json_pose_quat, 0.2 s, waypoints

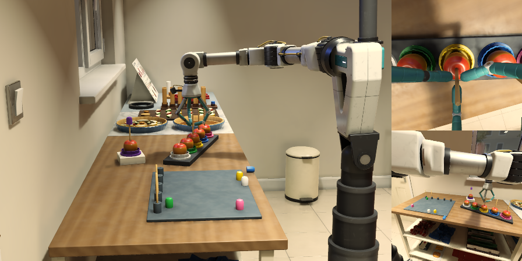R 516 -585 890, -2 -1 -100, -77 -64 2, 15, tips 0 -14 168, 12 6 167, -12 7 167. Base. Camera 571 1597 1379, -3 -98 -22, -100 3 -1
{"arm": {"position": [0.516, -0.585, 0.890], "rotation": [0.010, 0.906, -0.423, -0.006], "gripper": 0.015, "thumb": [0.000, -0.014, 0.168], "index": [0.012, 0.006, 0.167], "middle": [-0.012, 0.007, 0.167]}, "base": [0.000, 0.000, 0.000]}

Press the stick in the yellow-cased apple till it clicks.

{"arm": {"position": [0.514, -0.585, 0.931], "rotation": [0.004, 0.906, -0.423, -0.004], "gripper": 0.014, "thumb": [0.000, -0.013, 0.167]}}
